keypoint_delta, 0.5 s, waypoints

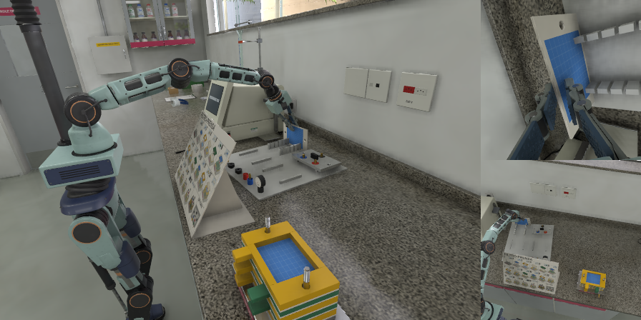R 229 382 1230, 48 84 27, -74 55 -38, 15. Base. Camera 498, -3 41 91, 100 7 0

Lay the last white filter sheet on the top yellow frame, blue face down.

R500501500496503499505497503 B500500500
